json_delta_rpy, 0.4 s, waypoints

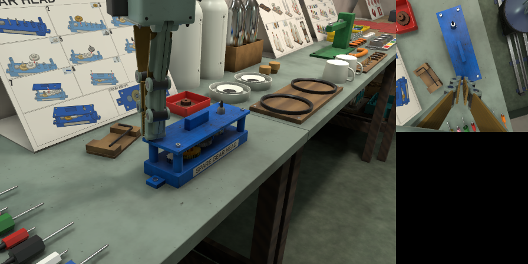R 838 386 93, 0 1 -100, -91 41 0, 7. Base. Camera 464 774 331, 53 -73 -42, -80 -60 4

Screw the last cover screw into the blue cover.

{"arm": {"position": {"x": 0.2, "y": -0.9, "z": -1.3}, "rotation": {"roll": -0.3, "pitch": -0.1, "yaw": -20.2}, "grip": 0.07}}
